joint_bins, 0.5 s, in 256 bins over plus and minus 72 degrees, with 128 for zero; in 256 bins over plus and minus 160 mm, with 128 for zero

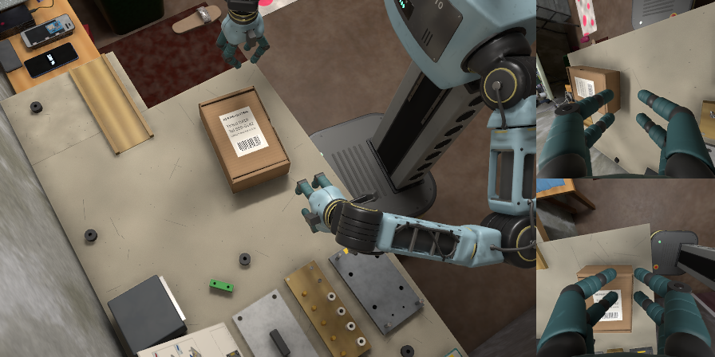R joints 113 38 -115 108 105 -75 -117, 445 -129 163, 0 0 -100, -100 -2 0, 22, tips 18 -19 131, 19 19 131, -19 19 131, -19 -19 131. L joints 24 59 -18 109 96 -89 -58, 437 236 143, 2 -57 -82, -2 82 -57, 30, tips 18 23 131, 19 -23 131, -19 -23 131, -19 23 131. Torso joints 703. Base. Camera 704 522 1114, -19 -34 -92, -92 38 5

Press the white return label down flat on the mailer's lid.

done
